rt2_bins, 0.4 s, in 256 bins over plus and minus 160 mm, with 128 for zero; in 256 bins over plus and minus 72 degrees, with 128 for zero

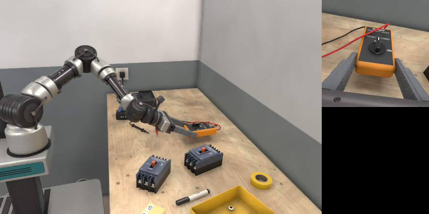R 687 -35 57, 89 -3 -45, -3 -100 -1, 76. Camera 258 -973 617, 27 88 -40, 96 -29 0

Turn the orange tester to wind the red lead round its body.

0 115 154 207 169 118 113 124
